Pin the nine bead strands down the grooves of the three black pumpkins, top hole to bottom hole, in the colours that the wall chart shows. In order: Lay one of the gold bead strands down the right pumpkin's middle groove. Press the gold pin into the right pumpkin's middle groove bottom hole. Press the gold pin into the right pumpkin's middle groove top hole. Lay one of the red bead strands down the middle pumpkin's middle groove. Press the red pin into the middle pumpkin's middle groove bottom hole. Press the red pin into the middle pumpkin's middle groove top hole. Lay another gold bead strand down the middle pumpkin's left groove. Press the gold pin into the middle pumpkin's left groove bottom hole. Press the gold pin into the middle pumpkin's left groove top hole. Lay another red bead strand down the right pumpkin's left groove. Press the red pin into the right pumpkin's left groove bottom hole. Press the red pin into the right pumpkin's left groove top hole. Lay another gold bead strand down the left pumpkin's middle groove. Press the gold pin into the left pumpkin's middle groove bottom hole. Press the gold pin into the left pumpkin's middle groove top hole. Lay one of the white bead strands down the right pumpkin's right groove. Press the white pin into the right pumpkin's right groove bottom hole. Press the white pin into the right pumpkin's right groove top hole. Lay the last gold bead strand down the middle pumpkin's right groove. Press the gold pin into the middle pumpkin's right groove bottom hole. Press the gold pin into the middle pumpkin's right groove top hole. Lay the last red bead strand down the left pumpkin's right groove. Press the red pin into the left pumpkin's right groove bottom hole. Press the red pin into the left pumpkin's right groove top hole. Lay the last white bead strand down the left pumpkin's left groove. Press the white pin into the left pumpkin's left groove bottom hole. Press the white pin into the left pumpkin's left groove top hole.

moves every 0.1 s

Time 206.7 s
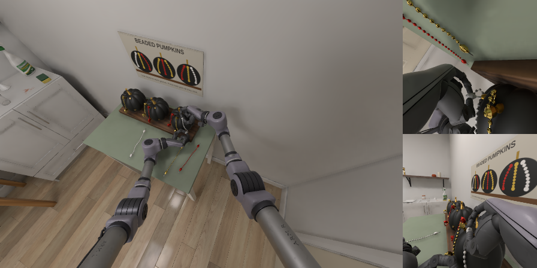C560 R475650364429570498460461583001t515534609i522556610m505545563r488543556l472540550e540621270 L480669353559484579426450545001t514465608i522445609m505455563r488457556l472459551e438640250 E500560

R499502502 L499500503i500508496
R499502502 L499500503t503490496i499509496
Rt501510496i499492495 L498500503t503489495i499510494
R499503501t501511495i499490494 L498500504t504488494i499511493
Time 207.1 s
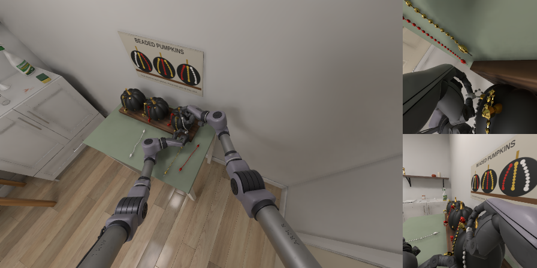C560 R473651363428570498460461583001t516534608i522556610m505545563r488543556l472540550e538620269 L479671353559484579426450546000t513465608i522445609m505455563r488457556l472459551e436640251 E500560

Rt501512494i499489493 L499500504t504487494i499513493
Rt501514494i499488492 L499500504501500500500t505485493i499514492
Rt502515493i499487491
Rt502516493i499486491
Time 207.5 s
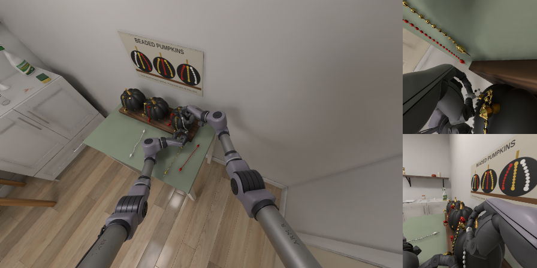C560 R473651364429570499460461583001t515534608i522556610m505545563r488543556l472540550e538620270 L479671354559484579426450545000t513464608i522445609m505455563r488457556l472459551e436639252 E500560

hold
hold
R499503501
R499504500501501500500
hold
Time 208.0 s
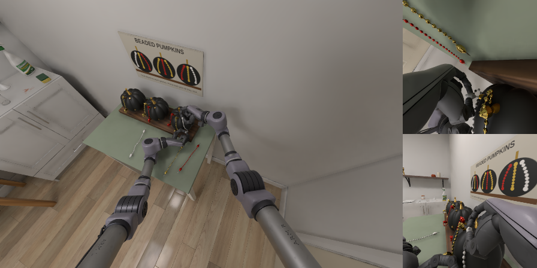C560 R473651363428570500461461583001t515534608i522556610m505545563r488543556l472540550e538621269 L479671354559484579426450545000t513464608i522445609m505455563r488457556l472459551e436640252 E500560

R498505501
hold
R498506501
R498506501
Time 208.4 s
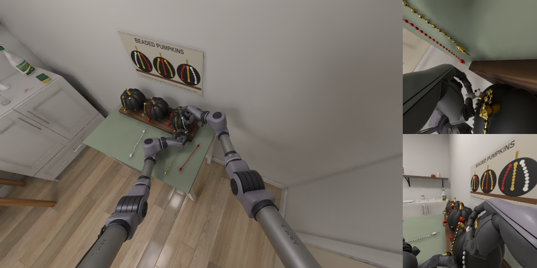C560 R473652364428570500461460583001t516534608i522556610m505545563r488543556l472540550e538621269 L479671354559484579426450545000t513464608i522445609m505455563r488457556l472459551e436639252 E500560

R499499500 L499499501
hold
R499500501
hold
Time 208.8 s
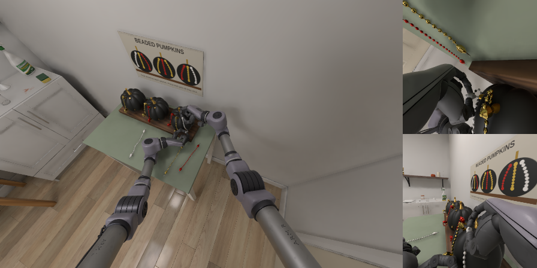C560 R475651364429570499460461583001t515534609i522556610m505545563r488543556l472540550e540620270 L480670354559484579426450545000t513464608i522445609m505455563r488457556l472459551e438639252 E500560

hold
hold
R499499500
hold
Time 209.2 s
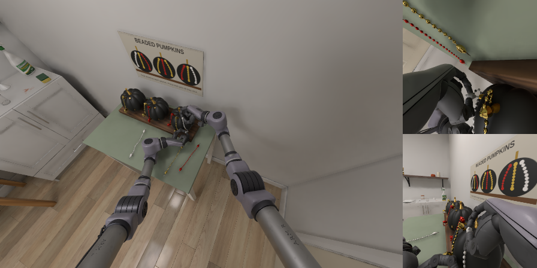C560 R475651364429570499460461583001t514534609i522556610m505545563r488543556l472540550e540620270 L480670354559484579426450545000t513464608i522445609m505455563r488457556l472459551e438639252 E500560

R499498500
R499497500
hold
hold
hold
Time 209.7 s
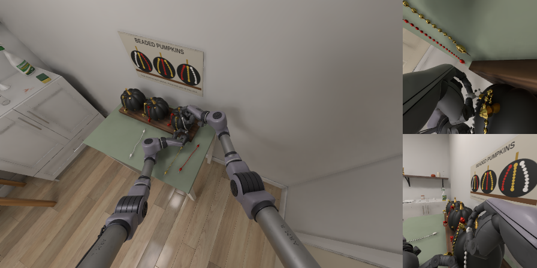C560 R475650364429570499460461583001t514534609i522556610m505545563r488543556l472540550e540621270 L480670354559484579426450545000t513464608i522445609m505455563r488457556l472459551e438639252 E500560

R500498500
R500496499
R500496499t503514493i499488493
R500496498t502510495i499492495
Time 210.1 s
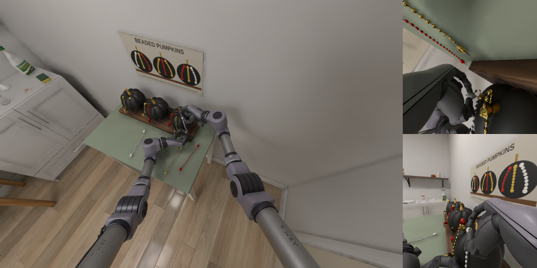C560 R475649363429570499461461583001t514535609i522556610m505545563r488543556l472540550e540622269 L480670354559484579426450545000t513464608i522445609m505455563r488457556l472459551e438639252 E500560

R501496498t503508496i500493496
R501497498
hold
hold
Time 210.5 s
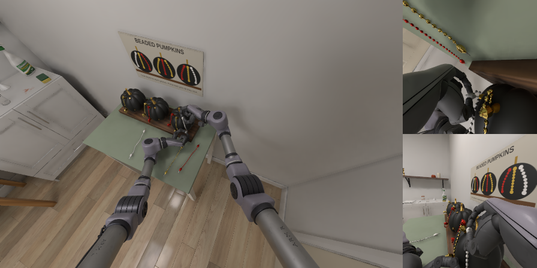C560 R475648362429570499460461583001t514534609i522556610m505545563r488543556l472540550e540623268 L480670354559484579426450545000t513464608i522445609m505455563r488457556l472459551e438639252 E500560

hold
R499501501506498504500
R498503502511497507500
R498504502508498506500t502509496i499492496
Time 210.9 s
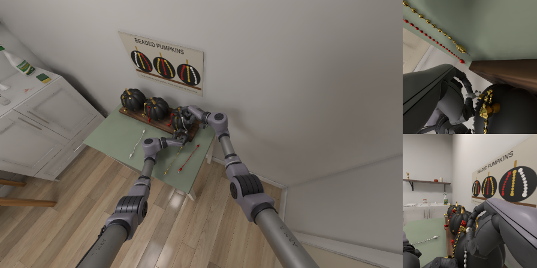C560 R475648363425566503461452578001t514534609i522556610m505545563r488543556l472540550e540623268 L480670354559484579426450545000t513464608i522445609m505455563r488457556l472459551e438639252 E500560

R499503502t502511495i499491495
R500502502500500500500t502509496i499492496
R500502502i499493496
R499502502
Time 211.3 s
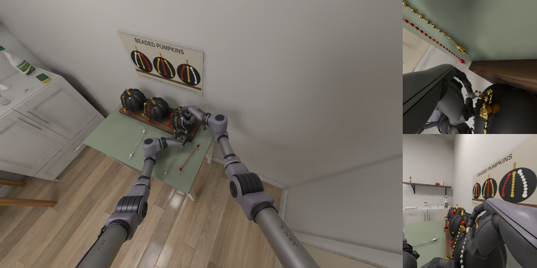C560 R474649364424564504461449577001t514534609i522556610m505545563r488543556l472540550e540622269 L480670354559484579426450545000t513464608i522445609m505455563r488457556l472459551e438639252 E500560

R499503501t502510495i499491495
Rt502511495
Rt502513494i499489493
Rt503514493i499488492
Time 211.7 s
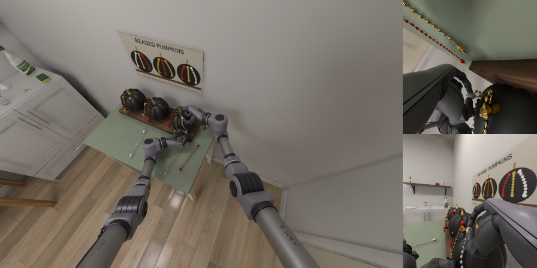C560 R473650363424564504462449577001t515534609i522556610m505545563r488543556l472540550e538622268 L479671354559484579426450545000t513464608i522445609m505455563r488457556l472459551e436640252 E500560

Rt503516492i499486491
hold
R499501500
R500499499
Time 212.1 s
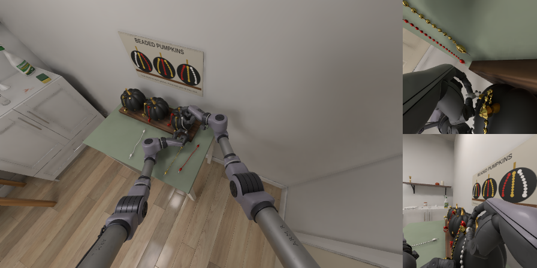C560 R473650363424565504462450577001t514534609i522556610m505545563r488543556l472540550e538622268 L479671354559484579426450545000t513464608i522445609m505455563r488457556l472459551e436640252 E500560

R500496497501497498500
R500492495501493496500t503514493i499488493
R501488495502489493500t503510495i500491495
R502488494502486491500t503509496i500492496
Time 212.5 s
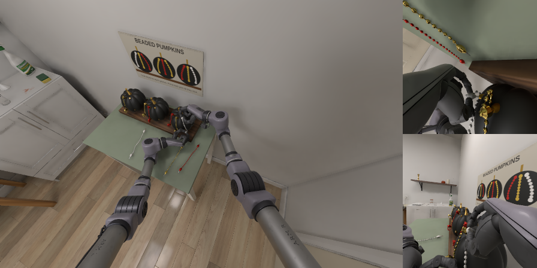C560 R475646361428569498451451572001t514535609i522556610m505545563r488543556l472540550e541620271 L480670354559484579426450545000t513464608i522445610m505455563r488457556l472459551e438639252 E500560

R501487493502484491500t503511495i499491495
R501487493502485491500t503512494i499490494
R501489495502488492500t503514493i499488493
R501492497501491494500t503515493i499487492
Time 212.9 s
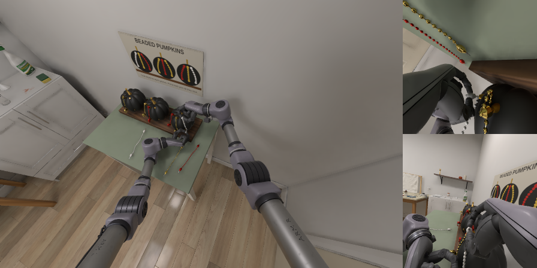C560 R476642358439578487431457558001t514535609i522556610m505545563r488543556l472540550e543611277 L480670354559484579426450545000t513464608i522445609m505455563r488457556l472459551e438639252 E500560

R500496498500495497500t503514493i499488493
Rt503512494i499489494
Rt503508496i500492496
hold
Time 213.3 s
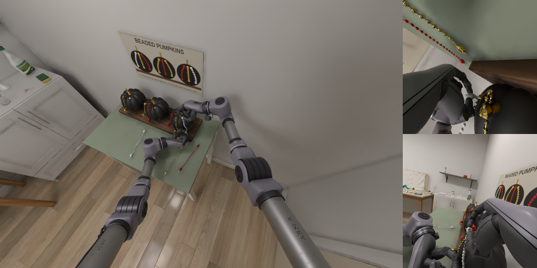C560 R476641357442580484427459555000t514535609i522556610m505545563r488543556l472540550e543609278 L480670354559484579426450545000t513464608i522445610m505455563r488457556l472459551e438639252 E500560

hold
R500502502500503502500
R500505503499507505500
R499509505498511507500
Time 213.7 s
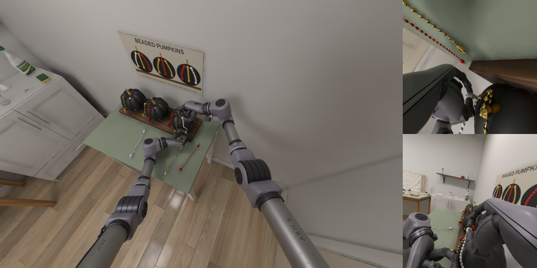C560 R476642358439578486432456559001t514535609i522556610m505545563r488543556l472540550e543612277 L480670354559484579426450545000t513464608i522445610m505455563r488457556l472459551e438639252 E500560

R498510506498513509500
R499511507498515510500t502510495i499491495
R499512507498515509500i499492495
R498509505498512507500t502511495i499490494
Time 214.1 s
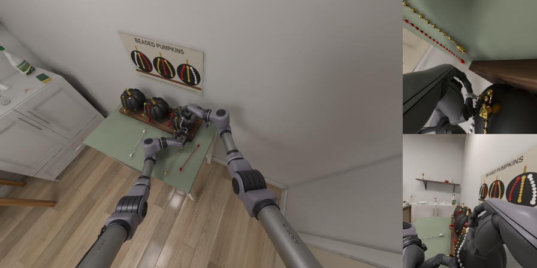C560 R475646361428569497450451571000t514535609i522556610m505545563r488543556l472540550e541620270 L480670354559484579426450545000t513464608i522445610m505455563r488457556l472459551e438639252 E500560

R498506504499509506500t503512494i499489493
R499503502500505503500t503511495i499490494
R500501501t503508496i500492496
L500500501
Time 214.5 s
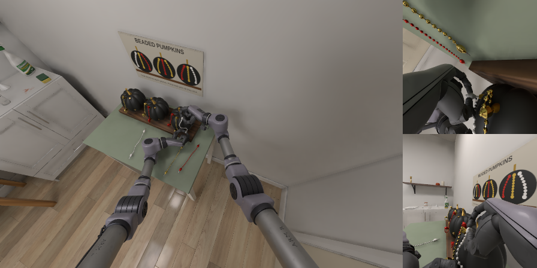C560 R475648362424565504461449577000t514535609i522556610m505545563r488543556l472540550e540623267 L480670354559484579426450545000t513464608i522445610m505455563r488457556l472459551e438639252 E500560

hold
hold
R501501500501500501500
R501502500
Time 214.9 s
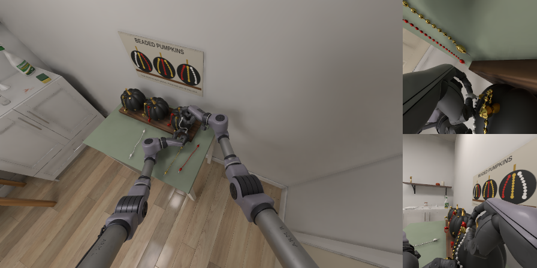C560 R475648363423564504461449577000t514535609i522556610m505545563r488543556l472540550e540623267 L480670354559484579426450545000t513464608i522445609m505455563r488457556l472459551e438639252 E500560

R500503501501500501500
R499502502
R499502502
hold
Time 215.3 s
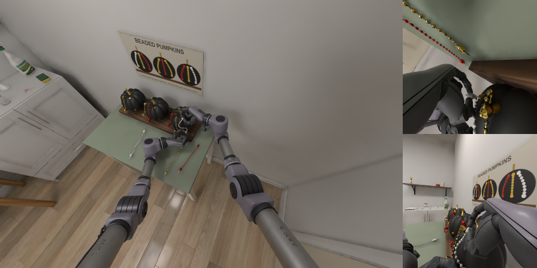C560 R475649363423563505462448576001t514535609i522556610m505545563r488543556l472540550e540623268 L480670354559484579426449544000t513464608i522445609m505455563r488457556l472459551e438639252 E500560

R500501501
R500502501
Rt502509496i499492495
R499499501
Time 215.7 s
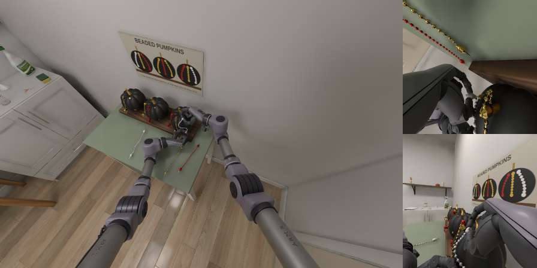C560 R475650363423563505462448576001t514535609i522556610m505545563r488543556l472540550e540622268 L480670354559484579426449544000t513464608i522445609m505455563r488457556l472459551e438639252 E500560

hold
hold
hold
hold
hold
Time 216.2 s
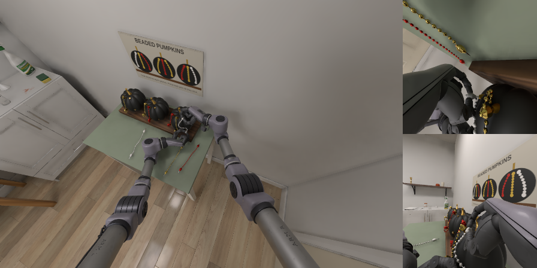C560 R475650363423564505462448576001t514535609i522556610m505545563r488543556l472540550e540622268 L480670354559484579426449544000t513464608i522445609m505455563r488457556l472459551e438639252 E500560

R500499501
hold
hold
R499500502
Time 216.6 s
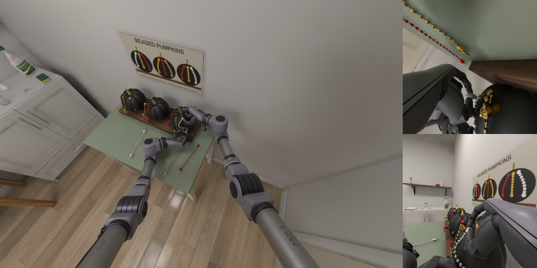C560 R475650363423564505462448576001t514535609i522556610m505545563r488543556l472540550e540622268 L480670354559484579426449544000t513464608i522445609m505455563r488457556l472459551e438639252 E500560

hold
R499501502 Lt504488494i499512493
R499502502t502511495i499491495 Lt504486493i499513492
R499502502t502509496i500492496 Li499514492
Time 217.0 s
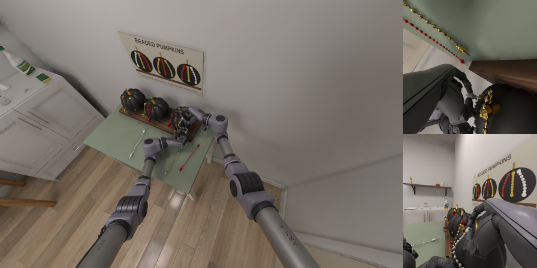C560 R475650364423563505462448576001t515534609i522556610m505545563r488543556l472540550e540621269 L480670354559484579426450544000t513464608i522445609m505455563r488457556l472459551e438639252 E500560

R499503502t502510496i500491495 Lt504490495i499511494
R499503502t502512495i499490494 Lt504494497i500507496
Rt502513494i499488493
R498503501t502515493i499487492 Lt503491496i499508495
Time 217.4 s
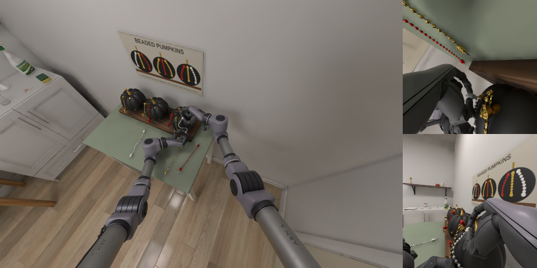C560 R474651364423563505462448576001t515534609i522556610m505545563r488543556l472540550e538621269 L479671354559484579426449545000t513465608i522445609m505455563r488457556l472459551e436640252 E500560

Rt502516492i499486491 Lt503490496i499510495
Rt502517492 Lt504488495i499511494
Ri499485490 Lt504487494i499512493
Lt504486493i499513492
Lt504487494i499512493
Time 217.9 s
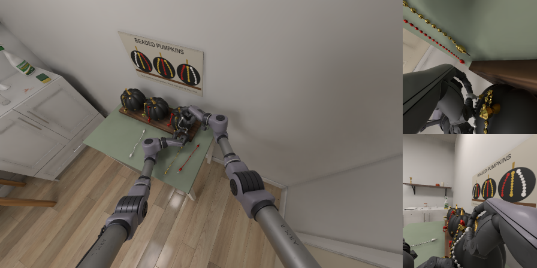C560 R474651364423563505462448576001t515534609i522556610m505545563r488543556l472540550e538621269 L479671354559484579426450545000t513465608i522445609m505455563r488457556l472459551e436640252 E500560

R498504500 Lt503492497i499508496m500500499
R498505499 Lt504493497i500507497
R498506498
R497506499 Lt503491496i499508495
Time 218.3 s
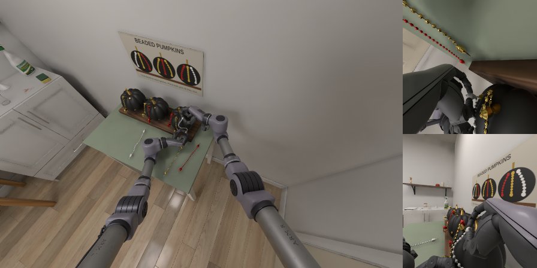C560 R474651363423563505462448576001t515534609i522556610m505545563r488543556l472540550e538621269 L479671354559484579426450545000t513465608i522445610m505455562r488457556l472459551e436640252 E500560

R497507500 Lt503490495i499510494m500500501
Lt504488494i499511493
R499500500500500500500 Lt504487494i499512493
Lt504486494i499513493
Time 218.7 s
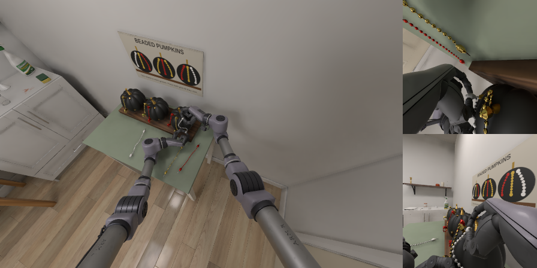C560 R474651363423563505462448576001t515534609i522556610m505545563r488543556l472540550e538621269 L479671354559484579426450545000t513465608i522445609m505455563r488457556l472459551e436640252 E500560

hold
hold
R498500501
hold
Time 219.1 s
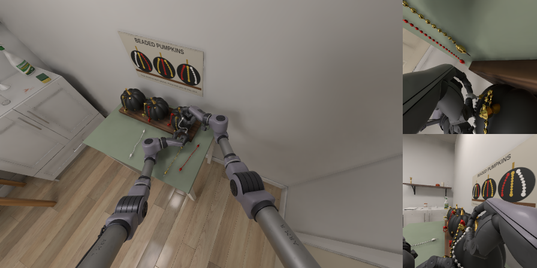C560 R475650364423563505462448576001t515534609i522556610m505545563r488543556l472540550e540621270 L480670354559484579426450545000t513464608i522445610m505455563r488457556l472459551e438639252 E500560

Lt504489494i499511493
Lt504493497i500507496
hold
hold
